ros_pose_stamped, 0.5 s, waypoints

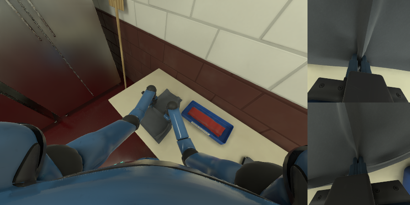R 479 -90 837, 1 1 -100, 76 -66 0, 2. L 612 62 838, 1 0 -100, -76 65 0, 11. Base. Camera 99 5 1647, 56 4 -83, 8 -100 0
right_pose: {position: {x: 0.4789, y: -0.0904, z: 0.8369}, orientation: {x: -0.910, y: -0.415, z: -0.005, w: 0.000}}
right_gripper: {position: 0.0024}
left_pose: {position: {x: 0.6116, y: 0.0617, z: 0.8384}, orientation: {x: -0.417, y: 0.909, z: -0.002, w: 0.002}}
left_gripper: {position: 0.0110}
base: {forward: 0.0000, left: 0.0000, turn_left: 0.000}

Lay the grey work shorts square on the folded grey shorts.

right_pose: {position: {x: 0.4791, y: -0.0908, z: 0.8345}, orientation: {x: -0.910, y: -0.415, z: -0.002, w: 0.002}}
right_gripper: {position: 0.0284}
left_pose: {position: {x: 0.6109, y: 0.0626, z: 0.8330}, orientation: {x: -0.417, y: 0.909, z: -0.001, w: 0.001}}
left_gripper: {position: 0.0054}
base: {forward: -0.0001, left: -0.0001, turn_left: 0.000}
